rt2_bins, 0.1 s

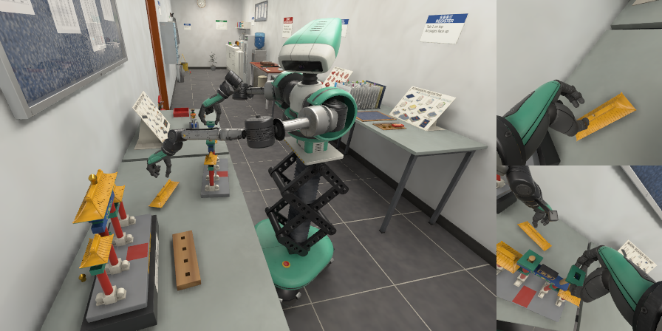R 459 -114 283, 3 -1 -100, 99 -12 3, 34, tips 15 23 124, 24 72 125, 6 72 125, -10 43 56, -22 42 51. L 692 51 116, 0 0 -100, -94 35 0, 31, tips 15 -24 124, 24 -70 126, 6 -70 125, -10 -41 66, -21 -39 60. Base. Camera 535 981 672, -20 -84 -50, -98 22 3

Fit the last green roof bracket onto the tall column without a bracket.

0 128 128 127 128 128 127 204 128 128 128 128 128 128 128 128 128 128 128 128 128 128 128 128 128 128 128 128 128 172 128 128 128 128 128 128 128 128 128 128 128 128 128 128 128 128 128 128
